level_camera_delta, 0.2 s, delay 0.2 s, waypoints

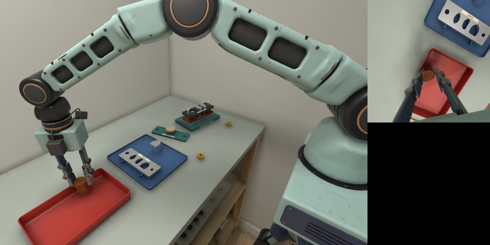R -297 446 420, 2 100 1, 100 -2 8, 38. Base. Camera 514, 1 52 86, 100 -1 0

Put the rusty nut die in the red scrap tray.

R500506500500501501493 B500500500
